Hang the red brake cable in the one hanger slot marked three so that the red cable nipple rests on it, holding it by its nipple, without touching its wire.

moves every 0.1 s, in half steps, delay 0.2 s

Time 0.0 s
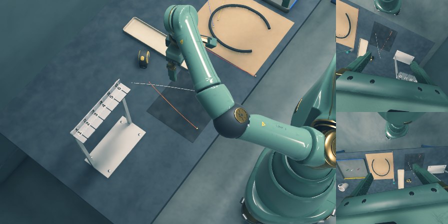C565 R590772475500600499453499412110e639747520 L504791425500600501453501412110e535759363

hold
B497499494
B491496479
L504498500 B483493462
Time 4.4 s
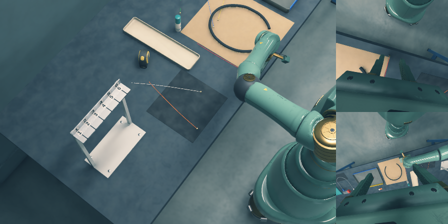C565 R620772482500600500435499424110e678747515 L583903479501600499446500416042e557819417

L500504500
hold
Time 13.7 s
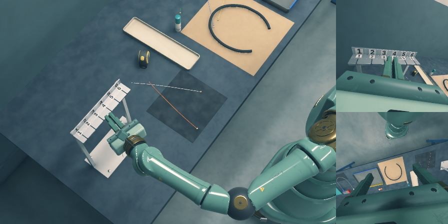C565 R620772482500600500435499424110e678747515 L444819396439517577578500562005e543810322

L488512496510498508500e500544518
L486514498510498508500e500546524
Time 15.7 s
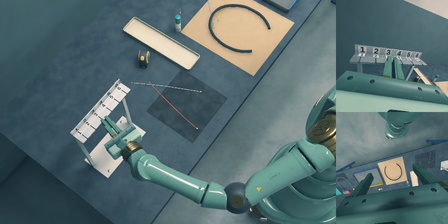C565 R620772482500600500435499424110e678747515 L439824395437503577577500563005e543823329

L492500506e494510520
L490500508
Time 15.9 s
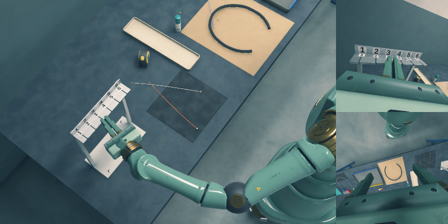C565 R620772482500600500435499424110e678747515 L439824395437503578578500563005e543823329

L488500510
L488500510
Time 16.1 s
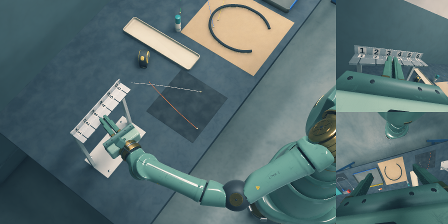C565 R620772482500600500435499424110e678747515 L438824396437503578578500563005e542824331

L490502508e494510522
L494504504
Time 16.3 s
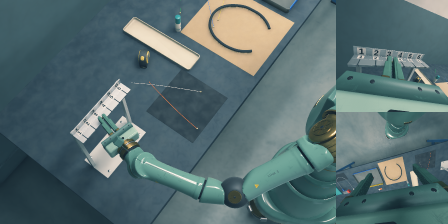C565 R620772482500600500435499424110e678747515 L437824397437503578578500563005e541825333

L498504502
L500502500
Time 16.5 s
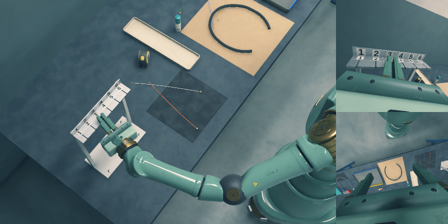C565 R620772482500600500435499424110e678747515 L436825398437503577578500563005e540825336

hold
L500500500
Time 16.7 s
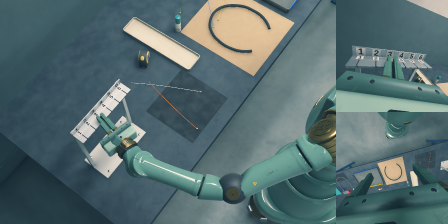C565 R620772482500600500435499424110e678747515 L435825398437503577578500563005e540826337

hold
hold
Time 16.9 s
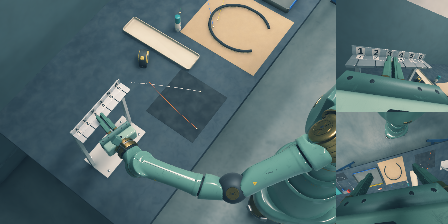C565 R620772482500600500435499424110e678747515 L435825398437503577578500563005e540826337

L500500500500500500520
hold
hold
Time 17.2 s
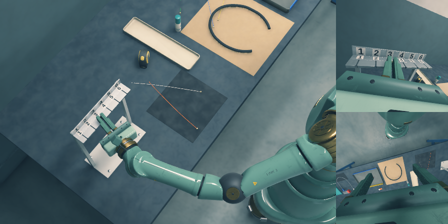C565 R620772482500600500435499424110e678747515 L435825398437503577578500563005e540826337

hold
L502498500500502500504
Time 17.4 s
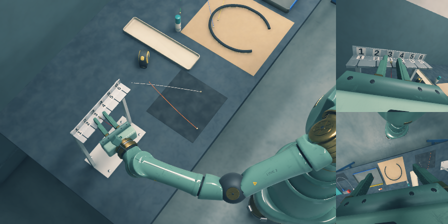C565 R620772482500600500435499424110e678747515 L435825398437503577577500563025e540826337

L504492496
L510482486500500500506
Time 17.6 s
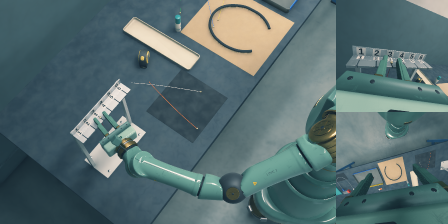C565 R620772482500600500435499424110e678747515 L435825398437503577577500563028e540826337

L515472474
L519468464500500500505
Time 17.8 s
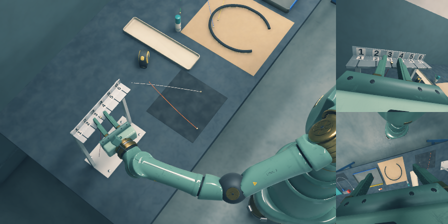C565 R620772482500600500435499424110e678747515 L436824398437503578578500563035e540826337

L521466454
L519466450500500500504
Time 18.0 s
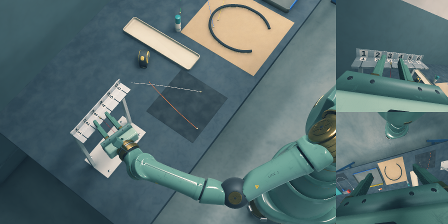C565 R620772482500600500435499424110e678747515 L437821394437503578578500563040e541825333

L515466448e517492466
L511472456e512500480
